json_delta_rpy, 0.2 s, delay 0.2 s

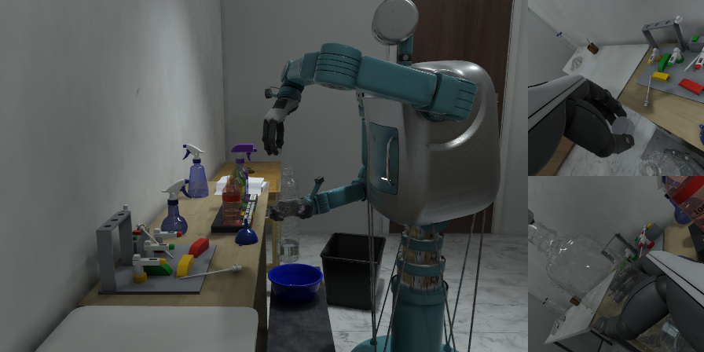R 438 49 848, 18 98 6, 98 -18 -2, 39, tips 14 16 123, 20 75 125, 3 66 128. L 474 58 1033, 0 0 -100, -58 -82 0, 23, tips 15 -25 124, 24 -63 125, 6 -63 125. Base. Camera 705 1270 1225, -16 -96 -21, -99 17 -2

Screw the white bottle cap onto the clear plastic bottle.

{"right": {"grip": 0.26}, "left": {"grip": 0.09}, "base": {"forward": 4.0, "left": 26.3, "turn_left": 5.4}}
